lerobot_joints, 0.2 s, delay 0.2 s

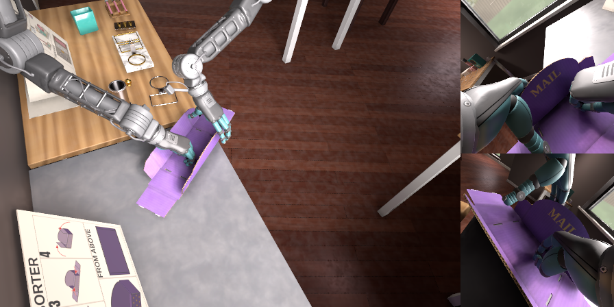R joints 3 13 -42 80 30 -37 -28, 384 -2 776, 1 2 -100, 55 84 2, 0, tips 21 64 112, 23 70 124, 0 67 123, -13 75 121. L joints 25 35 -81 103 -4 -79 102, 371 111 844, -5 -3 -100, -93 -35 6, 96, tips 15 29 114, 21 -122 114, 3 -120 115, -12 -114 116. Torso joints 545. Base. Camera 924 -209 1607, -46 36 -81, 53 84 7
{"right_j1.pos": 2.8, "right_j2.pos": 13.4, "right_j3.pos": -42.5, "right_j4.pos": 79.7, "right_j5.pos": 30.3, "right_j6.pos": -37.3, "right_j7.pos": -28.3, "right_grip.pos": 0, "right_thumb_x.pos": 21.0, "right_thumb_y.pos": 63.5, "right_thumb_z.pos": 112.2, "right_index_x.pos": 23.0, "right_index_y.pos": 69.8, "right_index_z.pos": 124.3, "right_middle_x.pos": -0.3, "right_middle_y.pos": 66.8, "right_middle_z.pos": 123.2, "right_ring_x.pos": -12.7, "right_ring_y.pos": 75.0, "right_ring_z.pos": 121.0, "left_j1.pos": 24.9, "left_j2.pos": 34.6, "left_j3.pos": -81.4, "left_j4.pos": 103.3, "left_j5.pos": -3.8, "left_j6.pos": -78.8, "left_j7.pos": 102.1, "left_grip.pos": 100, "left_thumb_x.pos": 15.3, "left_thumb_y.pos": 29.1, "left_thumb_z.pos": 114.0, "left_index_x.pos": 21.2, "left_index_y.pos": -122.4, "left_index_z.pos": 113.8, "left_middle_x.pos": 2.9, "left_middle_y.pos": -120.5, "left_middle_z.pos": 115.4, "left_ring_x.pos": -11.9, "left_ring_y.pos": -113.7, "left_ring_z.pos": 115.7, "t1.pos": 544.8, "forward.pos": 0.0, "left.pos": 0.0, "turn_left.pos": 0.0}

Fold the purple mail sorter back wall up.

{"right_j1.pos": 2.8, "right_j2.pos": 12.8, "right_j3.pos": -42.6, "right_j4.pos": 78.4, "right_j5.pos": 29.1, "right_j6.pos": -37.7, "right_j7.pos": -27.9, "right_grip.pos": 0, "right_thumb_x.pos": 20.8, "right_thumb_y.pos": 64.4, "right_thumb_z.pos": 111.4, "right_index_x.pos": 18.8, "right_index_y.pos": 75.9, "right_index_z.pos": 125.5, "right_middle_x.pos": -2.1, "right_middle_y.pos": 68.3, "right_middle_z.pos": 123.4, "right_ring_x.pos": -12.8, "right_ring_y.pos": 72.8, "right_ring_z.pos": 122.0, "left_j1.pos": 23.9, "left_j2.pos": 34.2, "left_j3.pos": -82.0, "left_j4.pos": 104.0, "left_j5.pos": -6.2, "left_j6.pos": -80.9, "left_j7.pos": 103.7, "left_grip.pos": 100, "left_thumb_x.pos": 13.1, "left_thumb_y.pos": 36.8, "left_thumb_z.pos": 106.3, "left_index_x.pos": 20.8, "left_index_y.pos": -132.3, "left_index_z.pos": 104.8, "left_middle_x.pos": 3.5, "left_middle_y.pos": -130.0, "left_middle_z.pos": 108.2, "left_ring_x.pos": -12.8, "left_ring_y.pos": -130.6, "left_ring_z.pos": 105.0, "t1.pos": 544.2, "forward.pos": 0.0, "left.pos": 0.0, "turn_left.pos": 0.0}
